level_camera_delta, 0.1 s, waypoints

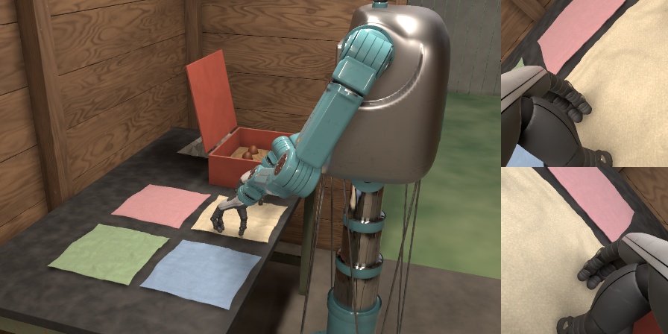R 13 803 1579, 0 100 0, -98 0 22, 50, tips 15 14 125, 21 79 125, 4 79 125. L -49 803 1384, 0 100 0, 92 0 -39, 50, tips 15 -14 124, 21 -79 125, 4 -78 125. Base. Camera 1618, 1 39 92, 100 -1 0

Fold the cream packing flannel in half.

R500501500500499500483t500505500i500495500m500495500 L500504500499499500491t500494500i500505500m500504500 B500500500
